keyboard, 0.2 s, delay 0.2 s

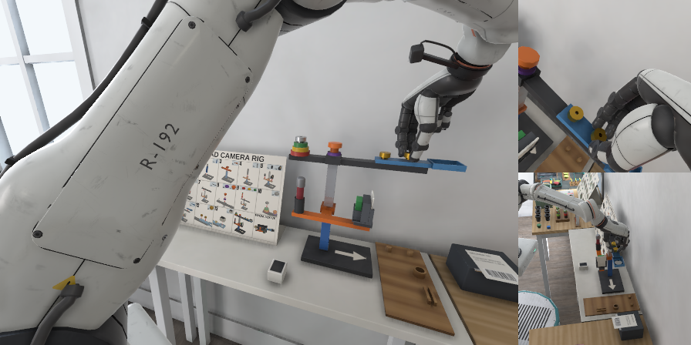R 378 125 559, 1 100 3, 12 -3 99, 14, tips 23 46 177, 33 84 179, 8 79 178, -14 59 87, -31 58 79. Camera 481, 0 31 95, 100 -1 0

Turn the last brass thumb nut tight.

> x2 thumb 0 -18 6 index 1 12 3 middle -3 9 3
